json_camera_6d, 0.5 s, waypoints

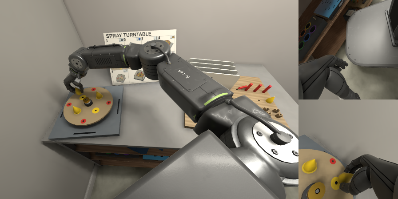R -355 -44 590, 0 61 79, -100 -6 5, 22, tips 13 22 105, 20 57 106, 5 56 105, -9 36 47, -18 35 43. L -250 711 640, -14 90 42, -27 38 -89, 81, tips 13 10 103, 18 -89 104, 3 -90 105, -11 -90 102, -24 -88 86. Base. Head -32 52. Camera 1375, 0 -62 -79
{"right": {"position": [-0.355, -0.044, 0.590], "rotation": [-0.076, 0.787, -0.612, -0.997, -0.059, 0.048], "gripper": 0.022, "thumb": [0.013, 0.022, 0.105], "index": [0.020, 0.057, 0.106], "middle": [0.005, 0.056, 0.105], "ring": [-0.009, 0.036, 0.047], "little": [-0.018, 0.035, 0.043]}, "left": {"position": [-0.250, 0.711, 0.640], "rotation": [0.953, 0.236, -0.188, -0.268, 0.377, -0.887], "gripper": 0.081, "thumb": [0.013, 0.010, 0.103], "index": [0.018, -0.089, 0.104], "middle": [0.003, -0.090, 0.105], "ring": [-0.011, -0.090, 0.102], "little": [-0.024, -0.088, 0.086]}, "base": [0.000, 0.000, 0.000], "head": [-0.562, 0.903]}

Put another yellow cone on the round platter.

{"right": {"position": [-0.354, -0.027, 0.614], "rotation": [-0.076, 0.782, -0.618, -0.997, -0.061, 0.046], "gripper": 0.007, "thumb": [0.015, 0.032, 0.103], "index": [0.019, 0.051, 0.105], "middle": [0.005, 0.053, 0.104], "ring": [-0.009, 0.036, 0.046], "little": [-0.018, 0.035, 0.043]}, "left": {"position": [-0.250, 0.711, 0.640], "rotation": [0.953, 0.236, -0.188, -0.268, 0.376, -0.887], "gripper": 0.081, "thumb": [0.013, 0.010, 0.103], "index": [0.018, -0.089, 0.104], "middle": [0.003, -0.090, 0.105], "ring": [-0.011, -0.090, 0.102], "little": [-0.024, -0.088, 0.086]}, "base": [0.000, 0.000, 0.000], "head": [-0.561, 0.903]}
